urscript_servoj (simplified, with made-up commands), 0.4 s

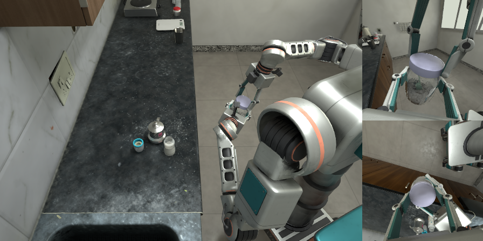R joints 76 4 -76 104 -149 116 144, 433 98 193, 14 20 -97, -99 -2 -14, 76. L joints -14 20 -9 134 -143 61 -64, 448 102 133, 59 -74 -33, -80 -55 -22, 79. Torso joints 350. Camera -219 725 986, 62 -29 -73, -43 -90 -1
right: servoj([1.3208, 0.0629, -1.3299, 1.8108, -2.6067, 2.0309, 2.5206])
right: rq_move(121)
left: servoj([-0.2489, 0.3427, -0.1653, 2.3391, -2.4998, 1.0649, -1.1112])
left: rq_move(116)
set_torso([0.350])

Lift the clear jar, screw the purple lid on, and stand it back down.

right: servoj([1.3124, 0.0625, -1.3283, 1.8111, -2.6167, 2.0366, 2.5512])
right: rq_move(59)
left: servoj([-0.2660, 0.3218, -0.1616, 2.3481, -2.5256, 1.0521, -1.0964])
left: rq_move(132)
